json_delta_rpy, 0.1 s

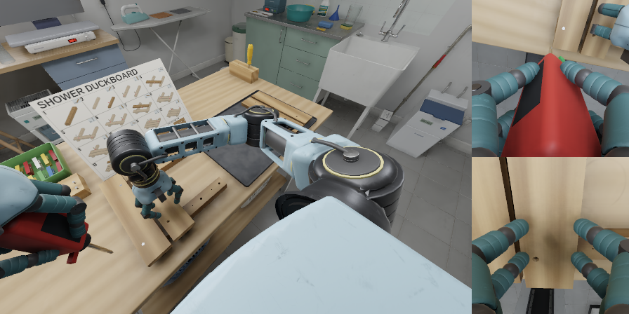R 396 -55 85, 1 4 -100, 0 -100 -4, 40, tips 19 -27 131, 19 29 131, -19 29 131, -19 -30 132. L 330 76 299, 0 0 -100, 20 -98 0, 16, tips 21 16 129, 19 -17 130, -19 -16 129, -19 18 130. Base. Head -46 52. Camera 107 -54 554, 43 -44 -78, -71 -70 0

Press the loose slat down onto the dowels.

{"right": {"position": {"x": -6.8, "y": -0.2, "z": -0.2}, "rotation": {"roll": -0.4, "pitch": 0.0, "yaw": -0.1}, "grip": 0.30, "thumb": {"thumb_x": 0.0, "thumb_y": 1.6, "thumb_z": 0.1}, "index": {"index_x": 0.0, "index_y": -1.3, "index_z": -0.4}}, "left": {"grip": 0.01}}
